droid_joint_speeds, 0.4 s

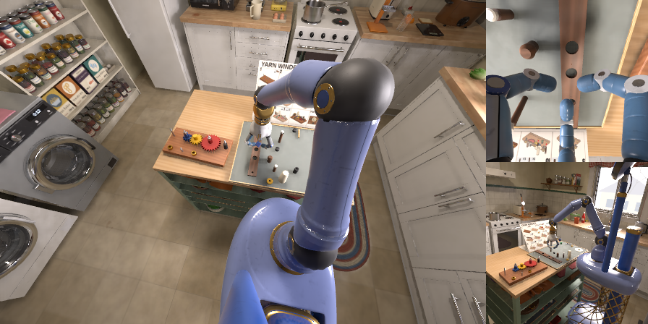R joints -12 25 14 109 -8 47 -30, 454 169 106, -1 0 -100, 50 87 -1, 28, tips 0 -22 132, 19 11 132, -19 11 132. Torso joints 585. Base. Camera 5 162 712, 49 9 -87, 18 -98 0

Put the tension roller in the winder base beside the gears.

[0.30, -0.06, -0.06, -0.04, 0.04, 0.04, -0.31, 0.73, 0.000, -0.013, 0.000, 0.008, 0.007, -0.001, -0.009, 0.006, -0.001, 0.000, 0.000, 0.000, 0.000]
